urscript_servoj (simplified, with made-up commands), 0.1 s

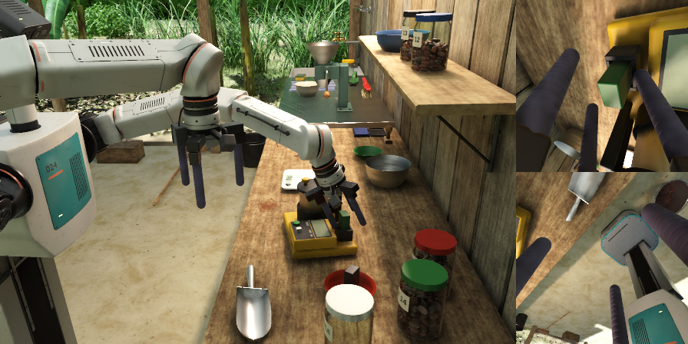R joints 153 32 45 99 -10 -101 74, 548 -171 299, 0 0 -100, 0 -100 0, 116. L joints 106 12 63 57 -63 -77 -11, 851 93 86, 40 9 -91, -89 -20 -41, 74. Torso joints 701. Camera 758 -931 661, -13 91 -39, 99 12 -5
right: servoj([2.6711, 0.5593, 0.7848, 1.7193, -0.1723, -1.7710, 1.2891])
right: rq_move(0)
left: servoj([1.8457, 0.2114, 1.1040, 0.9883, -1.0939, -1.3506, -0.1909])
left: rq_move(91)
set_torso([0.701])

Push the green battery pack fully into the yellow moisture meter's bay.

right: servoj([2.6719, 0.5600, 0.7848, 1.7207, -0.1728, -1.7705, 1.2893])
left: servoj([1.8567, 0.2079, 1.1050, 0.9824, -1.0799, -1.3625, -0.1937])
